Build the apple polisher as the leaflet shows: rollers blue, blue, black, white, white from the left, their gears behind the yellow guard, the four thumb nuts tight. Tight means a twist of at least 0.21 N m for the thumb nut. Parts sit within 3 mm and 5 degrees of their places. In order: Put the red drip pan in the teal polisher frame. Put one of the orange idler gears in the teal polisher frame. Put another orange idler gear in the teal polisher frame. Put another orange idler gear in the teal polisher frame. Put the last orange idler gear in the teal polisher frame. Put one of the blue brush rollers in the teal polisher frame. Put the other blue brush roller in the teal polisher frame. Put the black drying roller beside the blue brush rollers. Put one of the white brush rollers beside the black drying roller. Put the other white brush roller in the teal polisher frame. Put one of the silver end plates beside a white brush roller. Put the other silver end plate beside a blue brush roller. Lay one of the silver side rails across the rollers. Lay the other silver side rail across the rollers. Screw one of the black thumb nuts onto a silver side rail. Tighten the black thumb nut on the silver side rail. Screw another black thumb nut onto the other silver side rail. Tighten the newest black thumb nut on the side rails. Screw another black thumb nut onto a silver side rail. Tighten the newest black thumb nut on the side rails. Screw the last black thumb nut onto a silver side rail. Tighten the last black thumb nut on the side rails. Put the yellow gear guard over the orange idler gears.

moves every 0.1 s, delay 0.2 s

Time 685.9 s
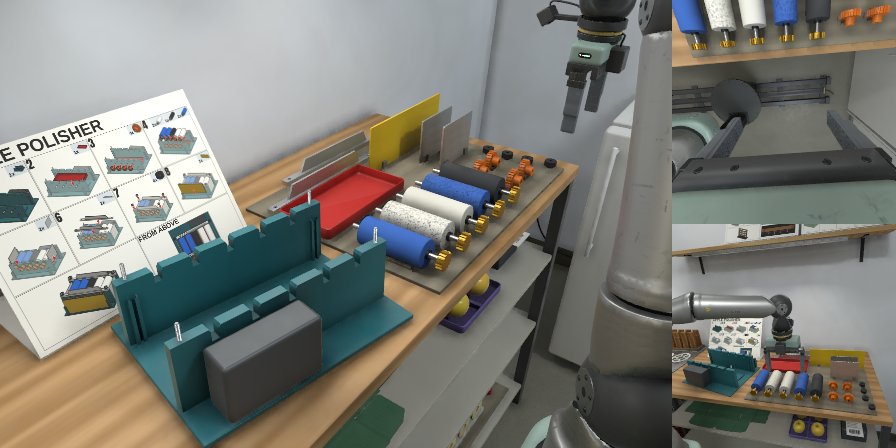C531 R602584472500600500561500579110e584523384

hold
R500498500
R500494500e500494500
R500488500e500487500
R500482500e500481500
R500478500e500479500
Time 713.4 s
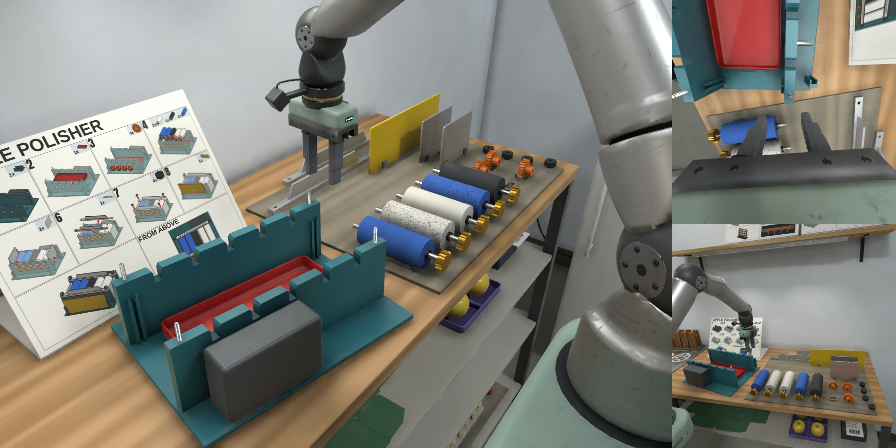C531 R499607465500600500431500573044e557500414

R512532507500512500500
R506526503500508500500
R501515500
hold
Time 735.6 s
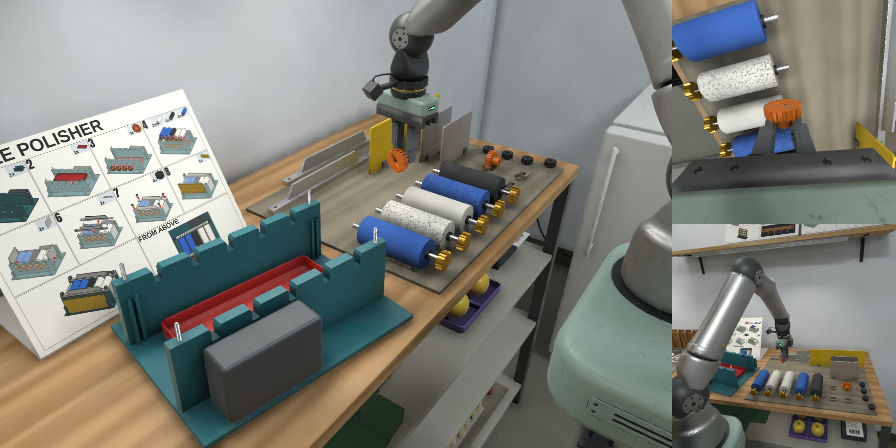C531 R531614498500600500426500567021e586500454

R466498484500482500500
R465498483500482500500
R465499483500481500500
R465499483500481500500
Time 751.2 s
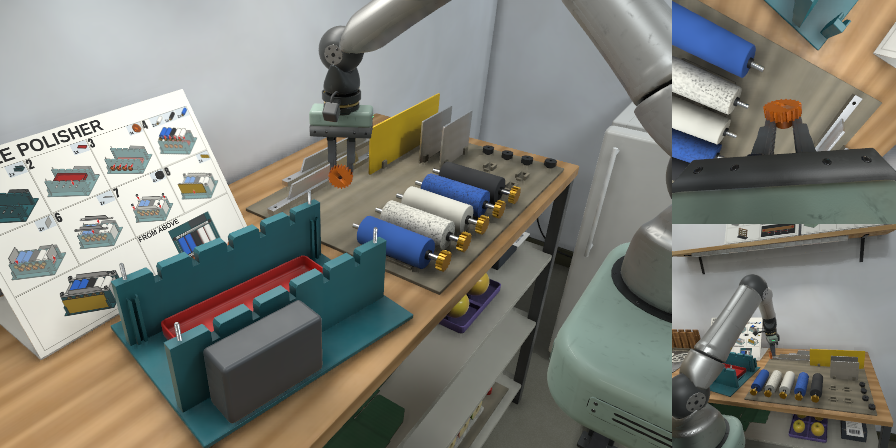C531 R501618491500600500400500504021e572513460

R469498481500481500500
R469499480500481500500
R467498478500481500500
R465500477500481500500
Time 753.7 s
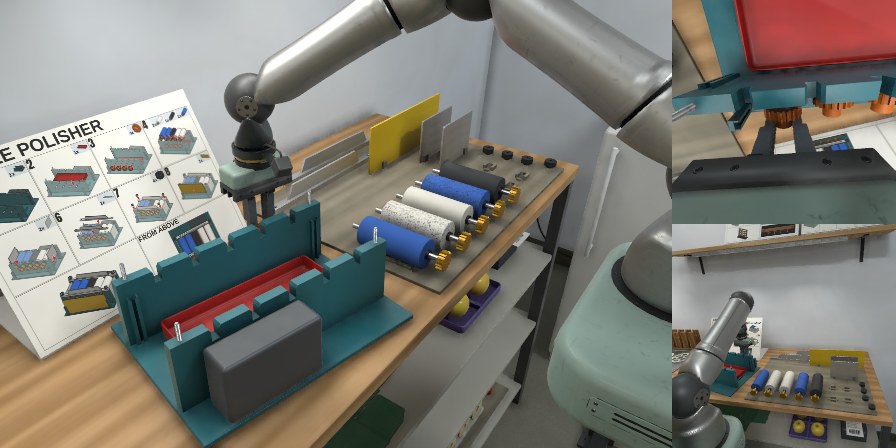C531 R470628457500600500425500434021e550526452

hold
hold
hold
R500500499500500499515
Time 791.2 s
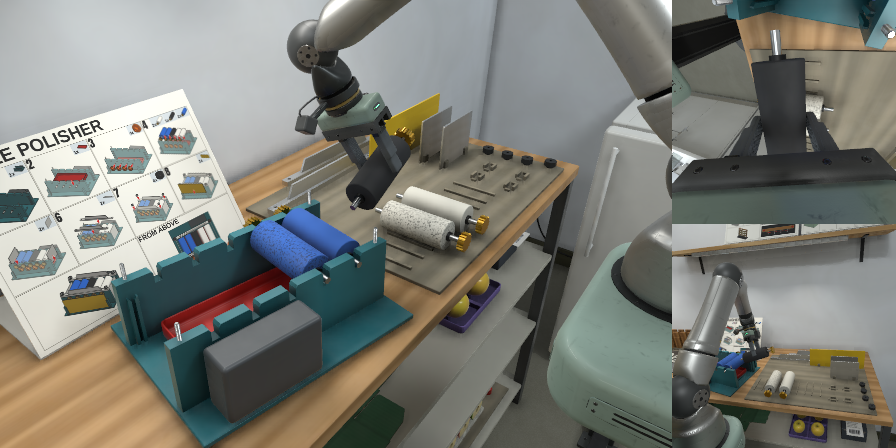C531 R519603463548587505424539552055e564502441

R479495481496482495500
R479496480496482496500
R479496480496482496500
R478497480496482495500
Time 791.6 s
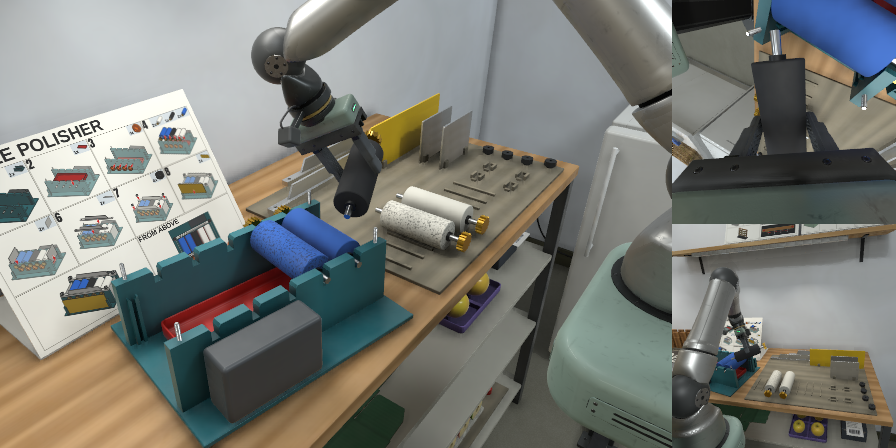C531 R510601455552584513416548526055e557506438

R477497479496482495500
R476497478495482496500
R475497478495482496500
R474498477496482495500
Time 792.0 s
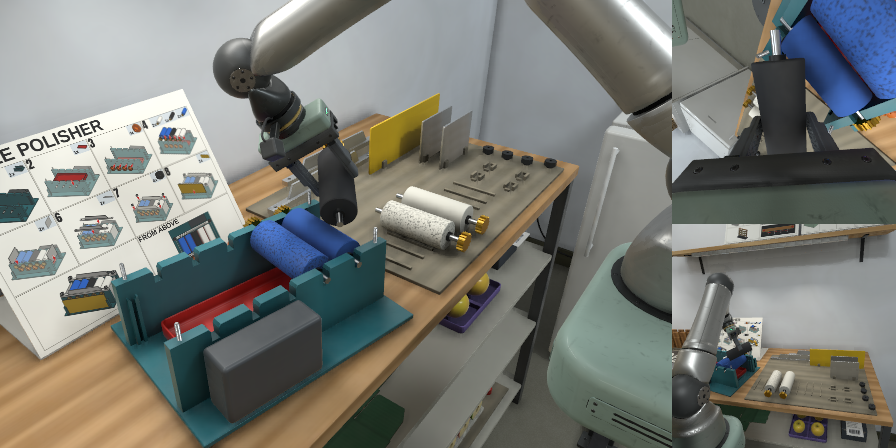C531 R500599446553582522416554499055e549510434

R473499476496482495500
R472501474496482496500
R469504472496482496500
R467508470496482496500
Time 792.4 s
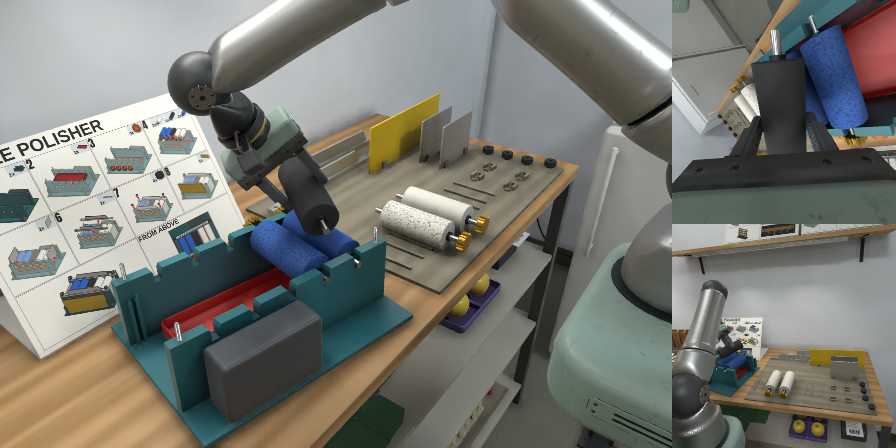C531 R488599435551580531424559473055e540517428

R468516470496483496500
R472524474497485496500
R482527484498490497500
R492525494499495499500
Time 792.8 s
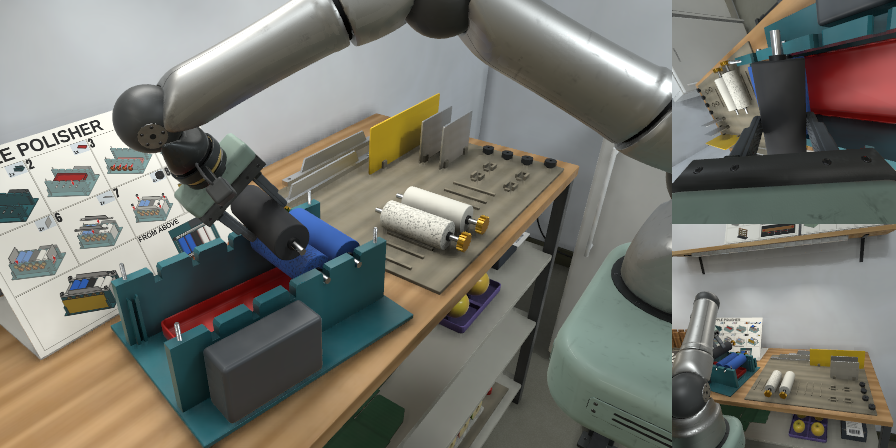C531 R474606422547579539438562452055e530529418

R499515500
R500505500
hold
hold
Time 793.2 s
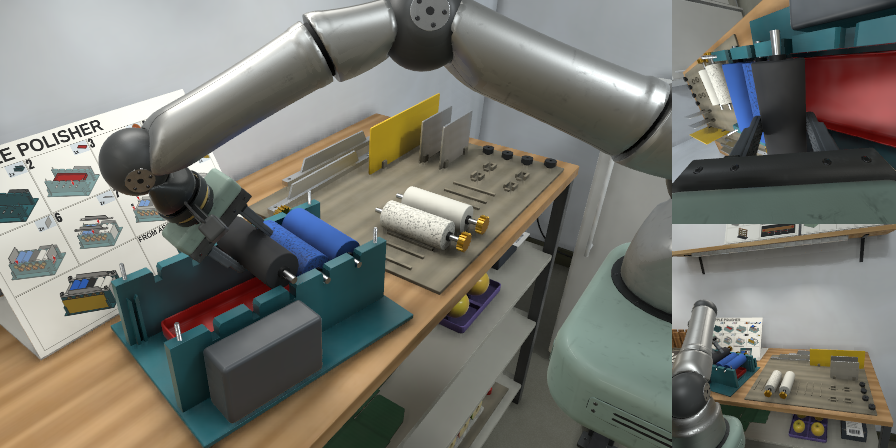C531 R472613421546579541441562448055e527534417

R500503500
R499508500
R499509499
R499507499
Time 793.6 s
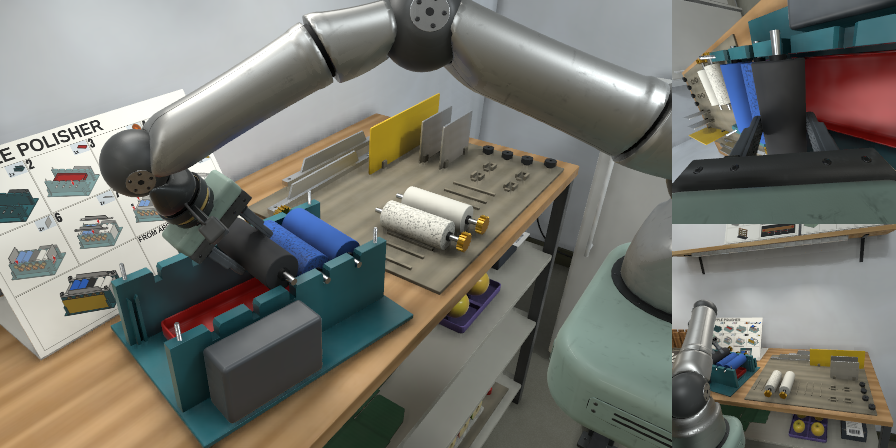C531 R472615421546579541440562448055e527535417

R500507500
R500508501e499506504
R500508500
R500508500
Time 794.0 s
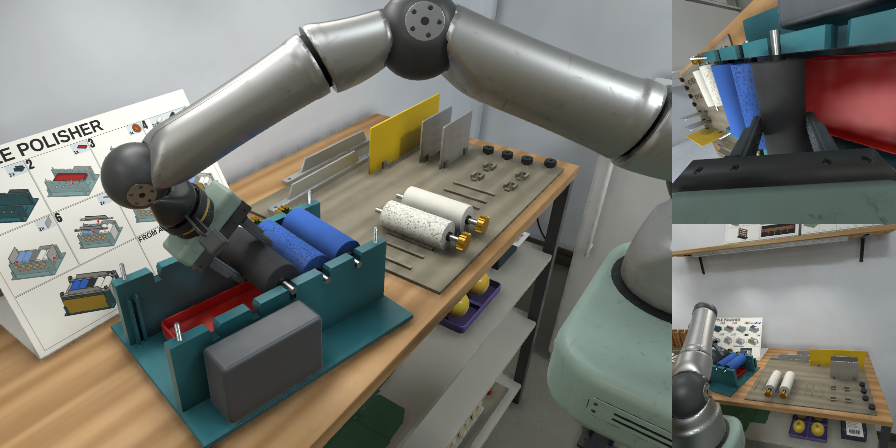C531 R472619421546579541441562448055e526537417

hold
R500501500
hold
hold
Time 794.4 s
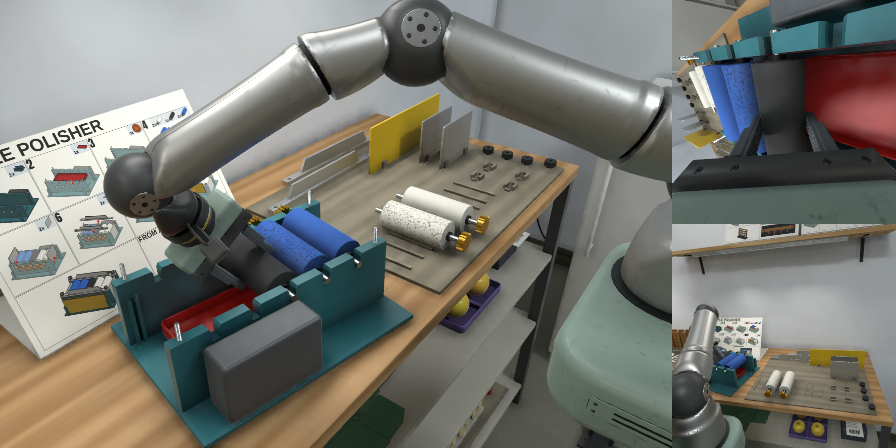C531 R472621421546579541441562448055e525539417

hold
hold
hold
R500500499500500500514
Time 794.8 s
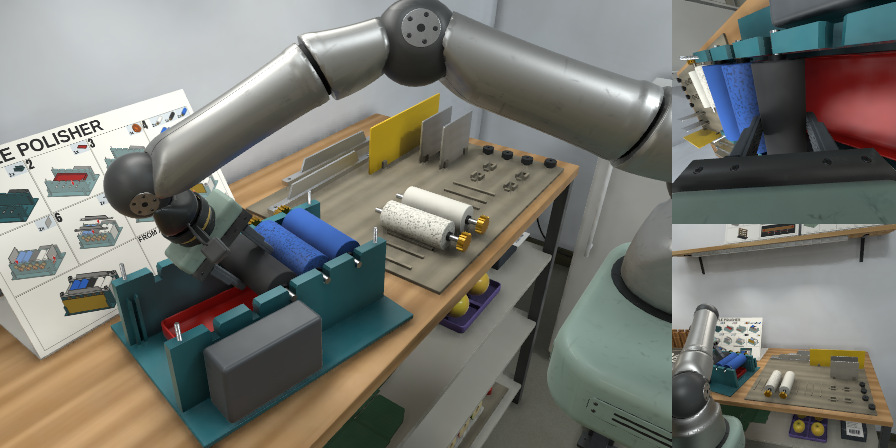C531 R472621421546579541441562448055e525539417

R500500500500500500507
hold
hold
hold
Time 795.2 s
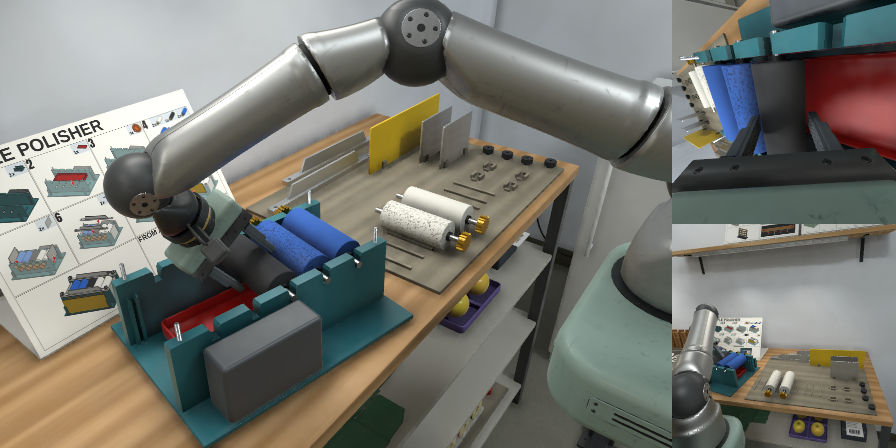C531 R472621421546579541441562448062e525539417

hold
R494490495
R490478491500501500500
R494467492501507502500
R502461499503513503500
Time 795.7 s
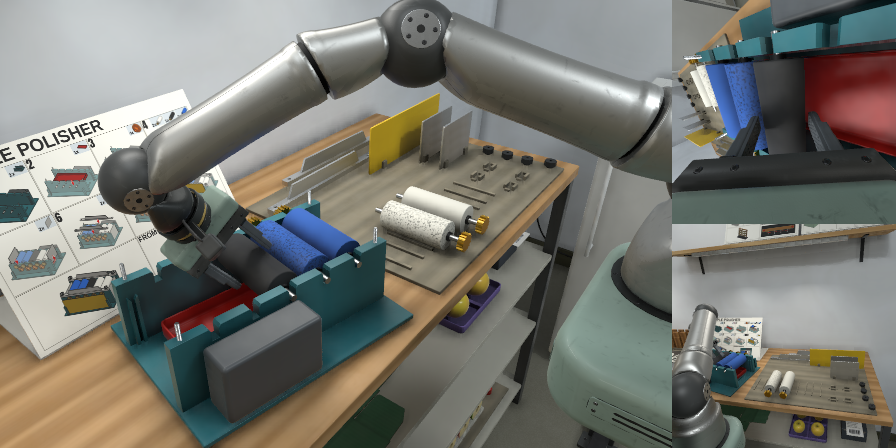C531 R470616419547579540440562449062e525538415

R512465509504516504500
R520476516504518504500
R524485520505519504500
R524491520505518504500
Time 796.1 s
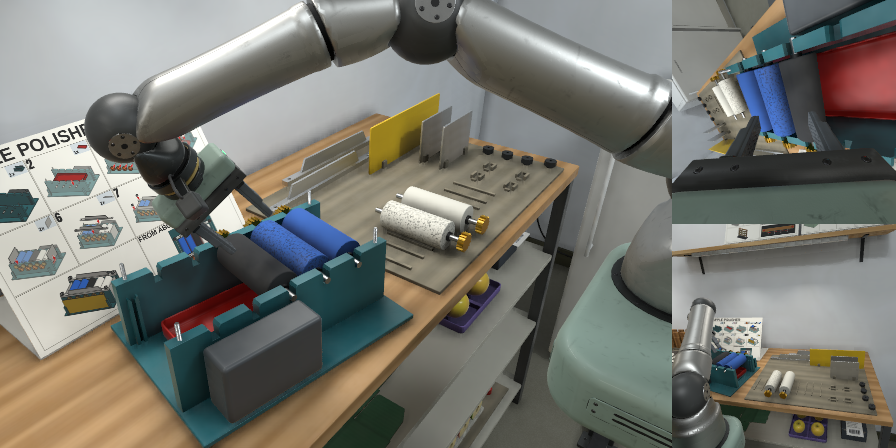C531 R474602422550580533427560467062e530529418

R524495518504518505500
R523498518504518505504
R521499517504518504500
R520500516504518504500
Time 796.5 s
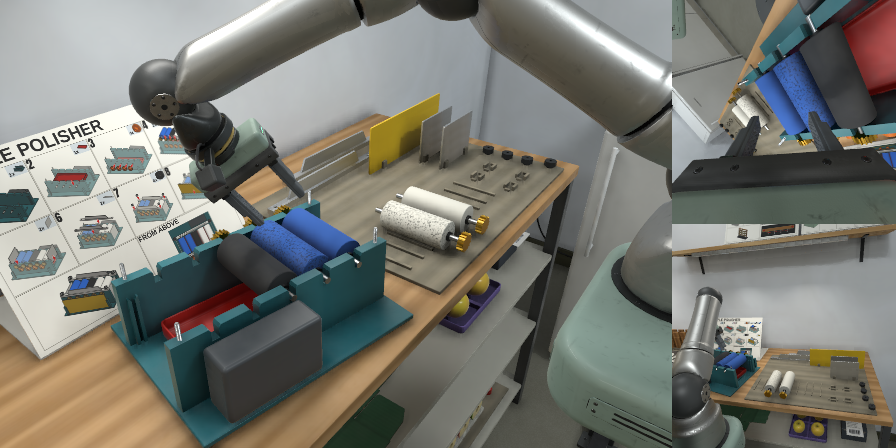C531 R485599430552582525417555493062e538519426

R519501516504519504500e517488515
R519502515504519505500e517489515
R518502515504518505500
R518502514504518504500
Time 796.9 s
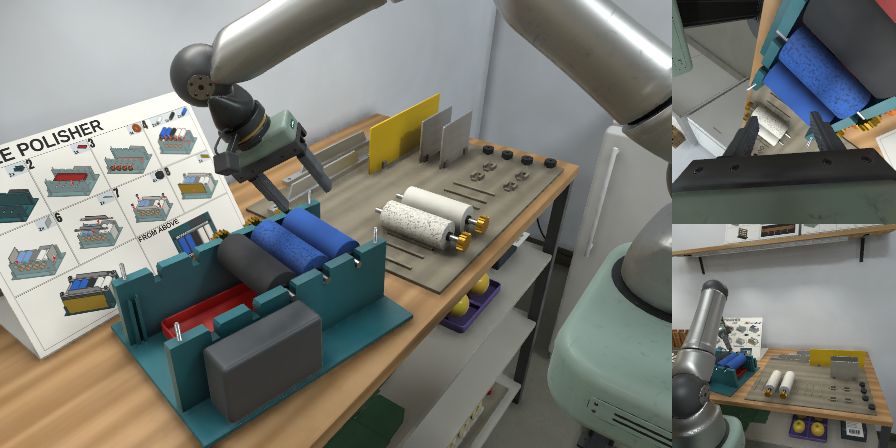C531 R493600437552584515415549521066e545514432

R517503514504518504500
R517503515504518504500
R517503514504518504500
R516503514504518505500
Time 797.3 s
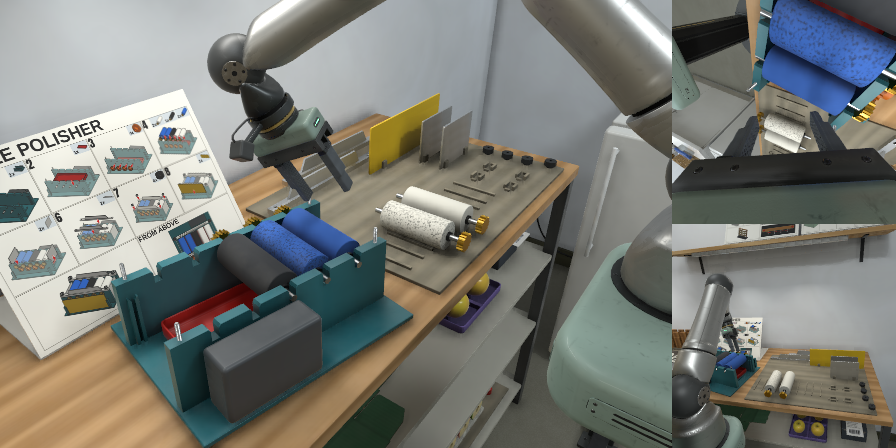C531 R501601444550587506422541546066e552508435

R516504514505518505500
R516503514505518504500
R516504514504518504500
R516504514504518505500
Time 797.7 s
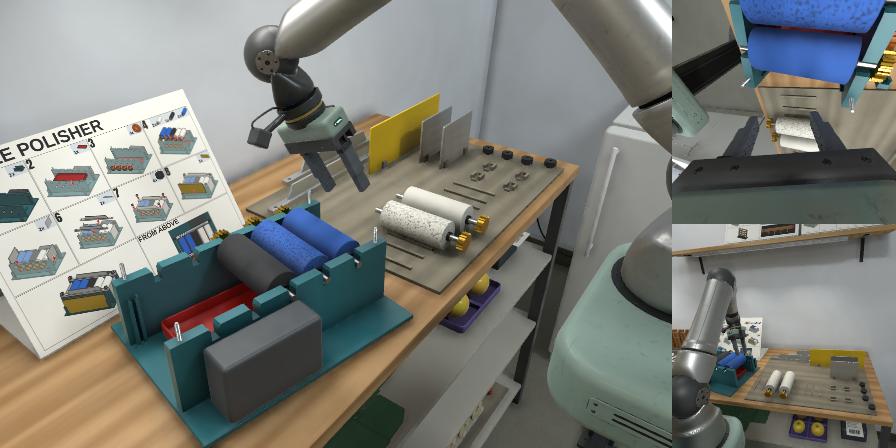C531 R508603450544590499435532569066e559504437

R516504514504518505500
R515504514504518505500
R516504515504518504500
R517504515504518504500
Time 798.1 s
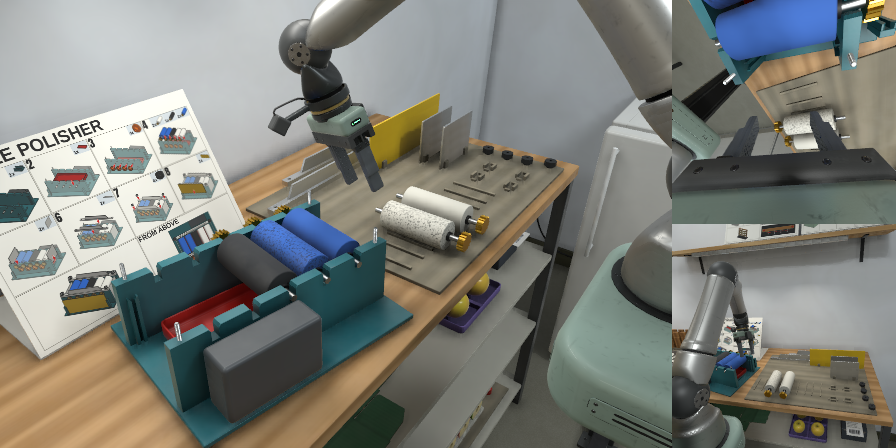C531 R515605456536593494455523586066e566499438

R516504515505518505500
R516504515505518505500
R516504515504518504500
R517505516504518504500
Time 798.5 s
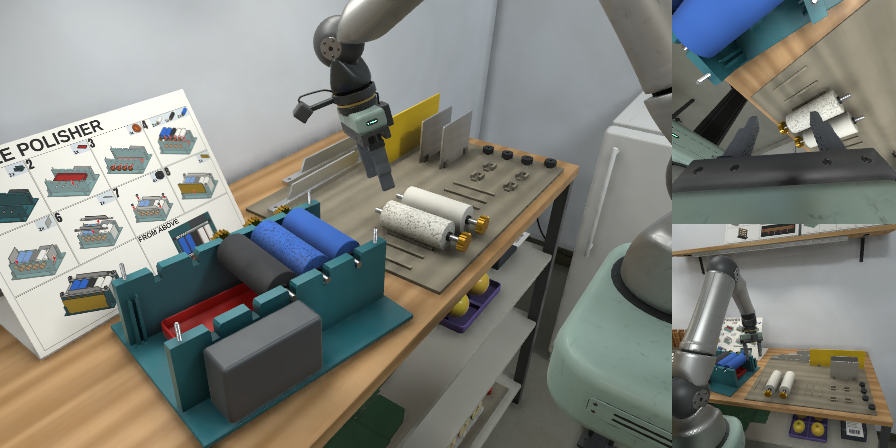C531 R522606463527596491480515597066e572496438

R517505517504518505500
R518505517504518505500
R519505518505518504500
R519506519505518504500
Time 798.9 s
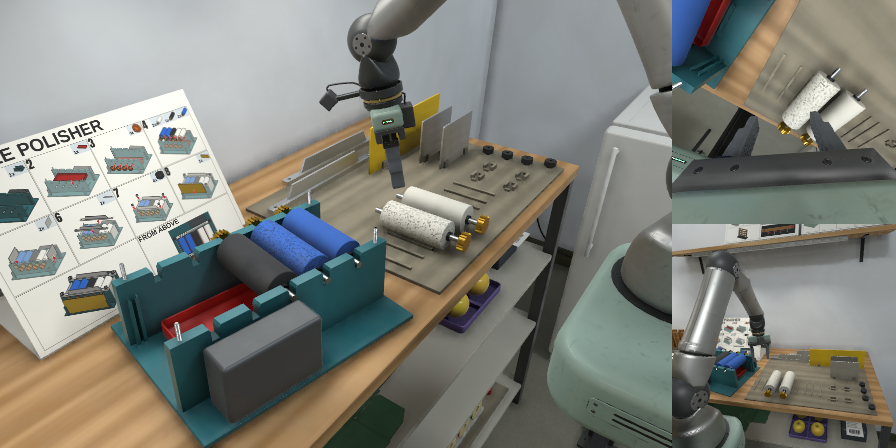C531 R530609470518598491507508599066e578493439

R520507519504518505500
R522507521504518505500
R524508522505518505500
R525510524505518504500
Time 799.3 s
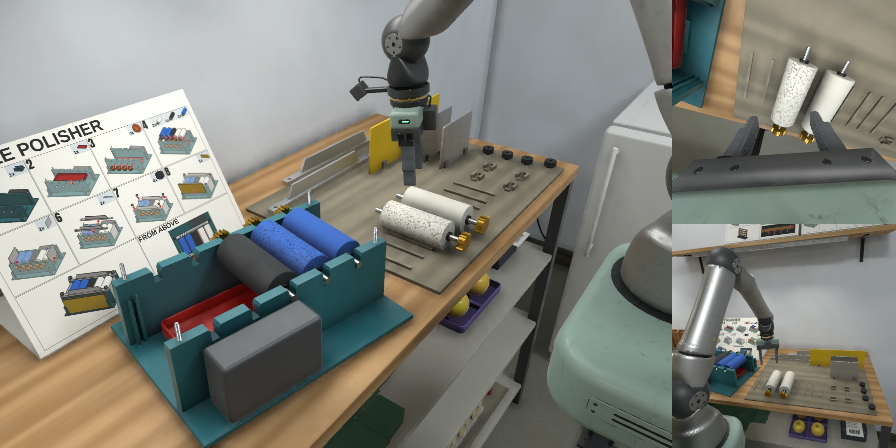C531 R539612479509599494534503594066e583491439

R527514526504517504500
R527518525503516504500
R519521518503511503500
R509522509502506501500
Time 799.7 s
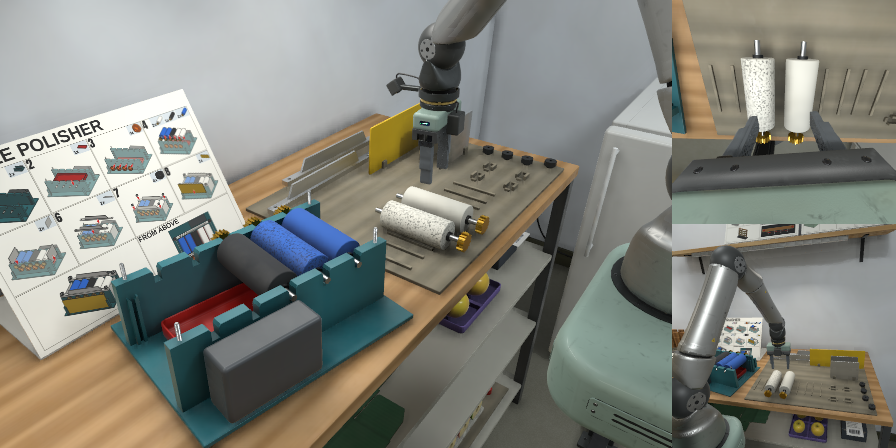C531 R550618490501600498557501582066e587492443

R503515502
hold
hold
hold
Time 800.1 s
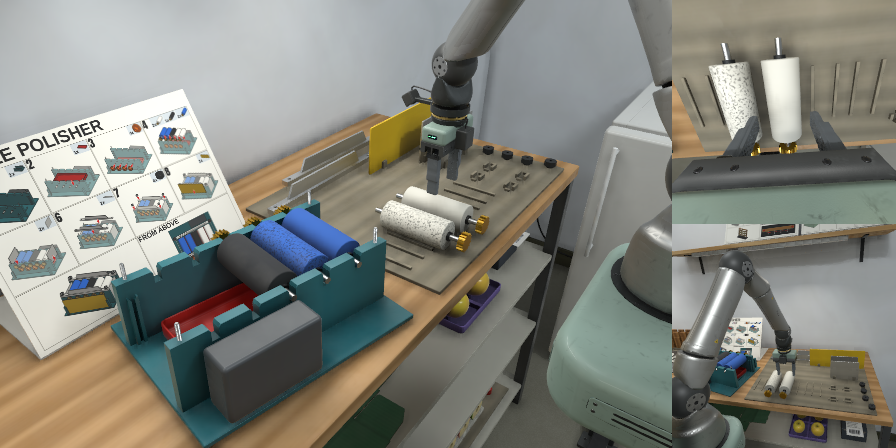C531 R553624492500600500561500579066e586495447

R500510501
R500520501
R500524500
R500523499
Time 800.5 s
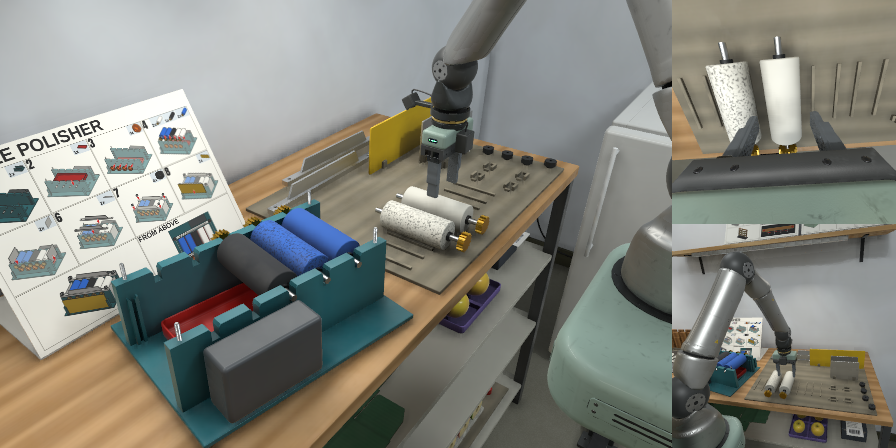C531 R553628492501600500561500579066e584497449

R500522499
R499519500
R500511500
hold
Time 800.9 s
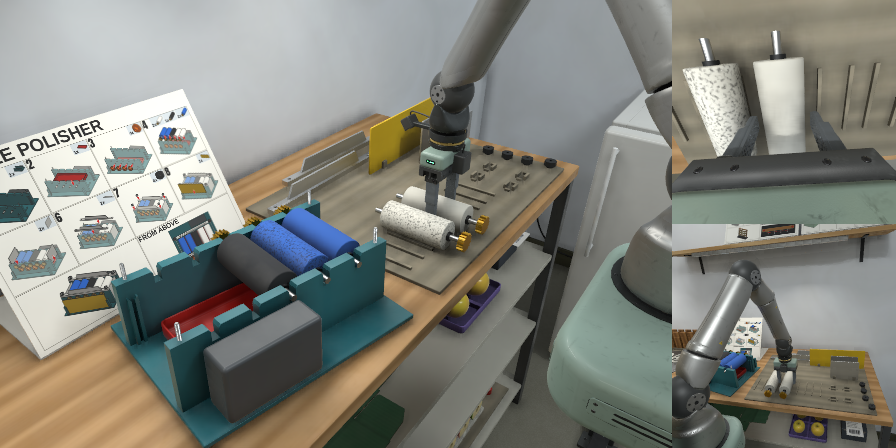C531 R553638492501600500561500579066e581502454

hold
R500500501500500501460
R500500501500500501460
R500500500500500500460
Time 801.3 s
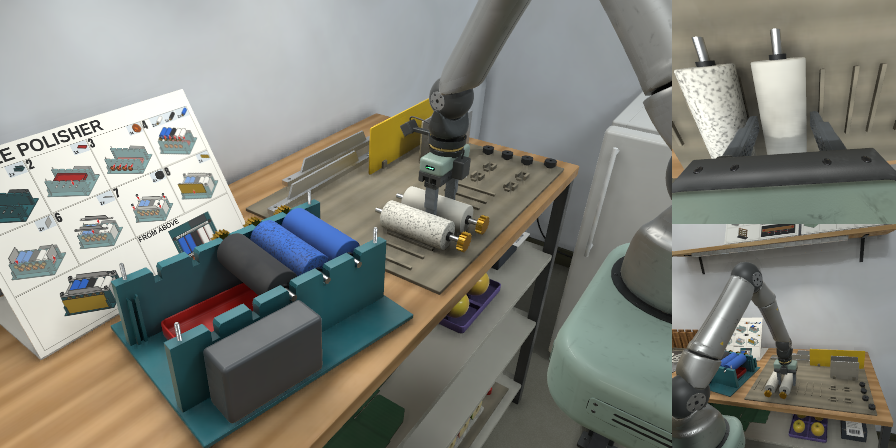C531 R553639492500600500561500579056e581503455

R500500500500500500490
R500500500500500500490
R500500500500500500490
hold
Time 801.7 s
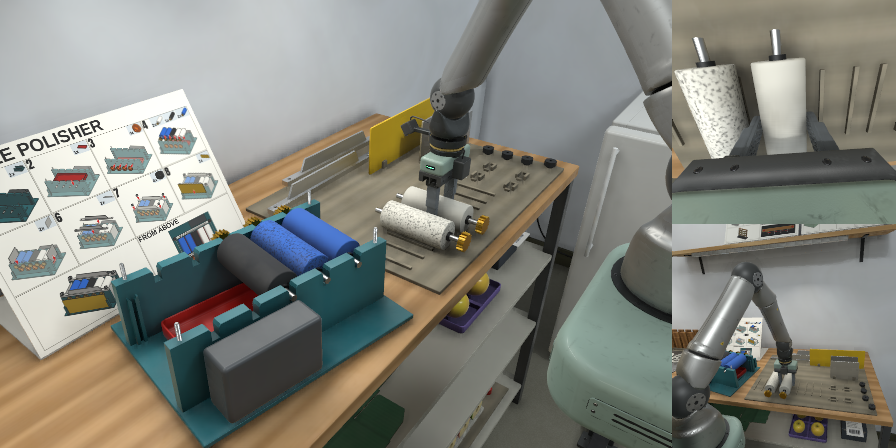C531 R553639492500600500561500579056e581503455

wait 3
R500486500500498499500
R498472498499496499500
R492461492498491498500
R486457486497486496500
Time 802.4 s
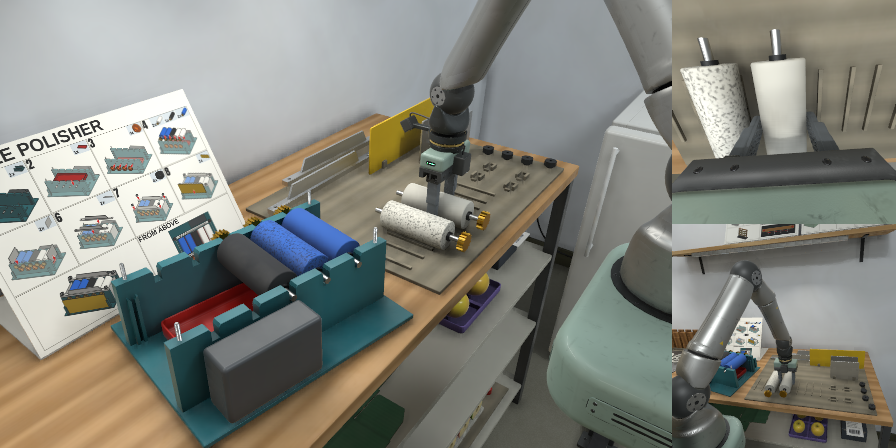C531 R552633492501600499559500581056e583499452

R481461482496483495500
R478469479496482496500
R478476479495482496500
R478480479495482495500
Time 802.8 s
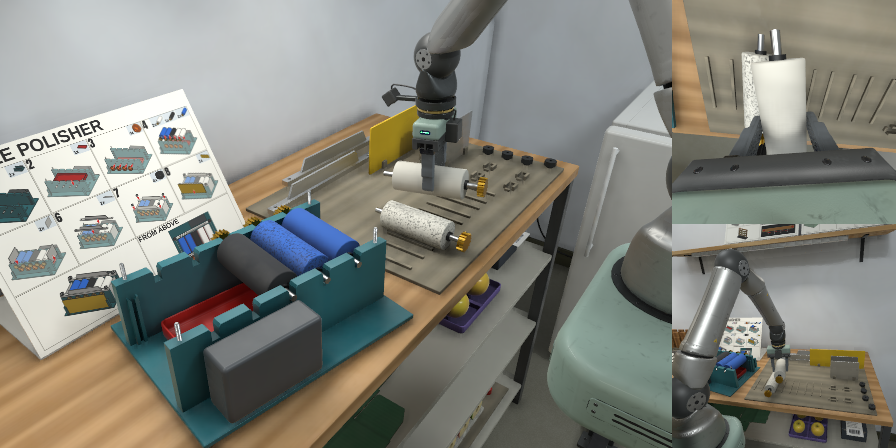C531 R545617484507600495538502593056e584493442

R478483480496482495500
R479486480496482496500
R480487480496482496500
R480488481495482495500
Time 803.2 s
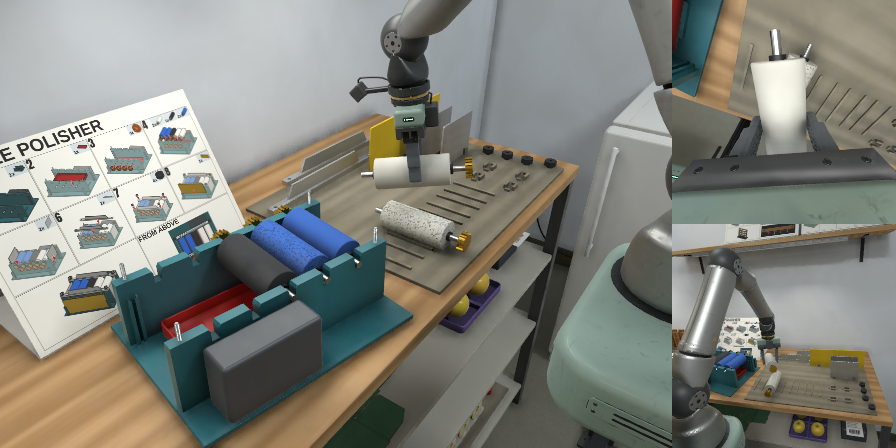C531 R536609475517598492511506599056e581492439

R480490482495482495500e490505502
R481491483496482496500
R482491483496483496500
R481492482496482495500
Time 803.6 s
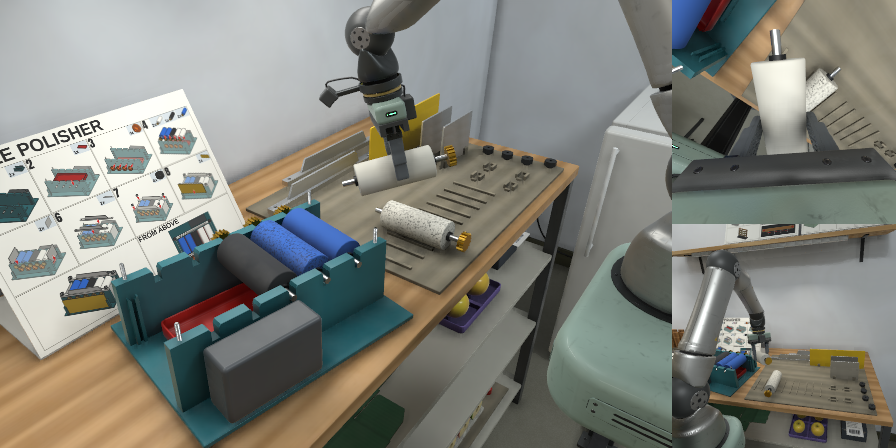C531 R527604467526596491484513598056e576494439

R481493483496482495500
R481493483495482496500
R482493483495482496500
R482493484496483496500
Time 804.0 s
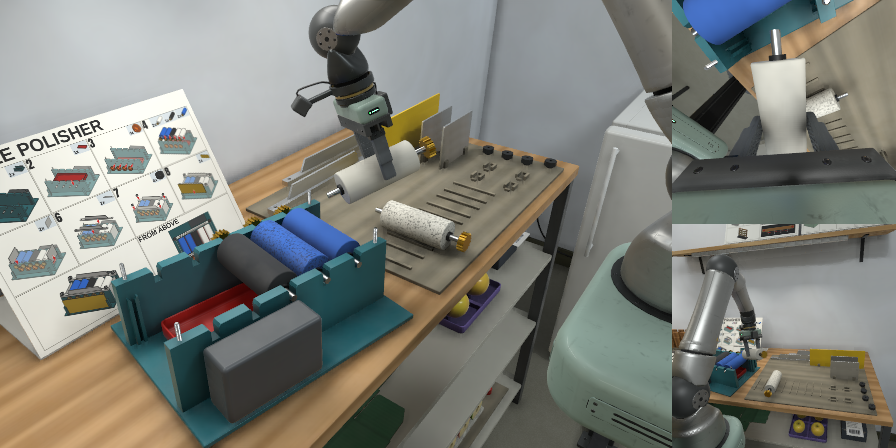C531 R519601459535593493459522589056e570497438

R482494484496483495500
R482494484496482495500
R482494484496482496500
R482494484496482496500
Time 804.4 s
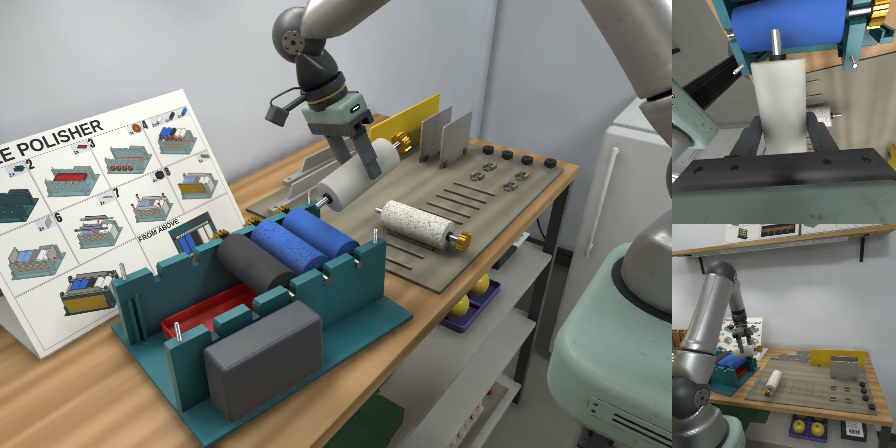C531 R511599452543590498439531573056e563501437

R482495484495482495500
R481495484495482495500
R481495484496482496500
R481495484496482496500
